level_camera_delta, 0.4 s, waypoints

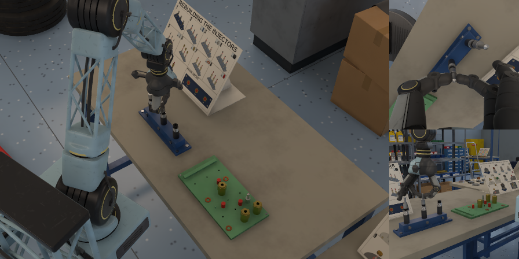R -113 1299 1289, 2 100 7, 31 -8 95, 6, tips 0 -16 157, 30 95 176, 0 13 160, -30 105 172. Camera 1434, 0 74 67, 100 0 0

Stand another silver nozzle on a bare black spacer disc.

R501487499500503500507t500495500i500501500m500503500r500500500
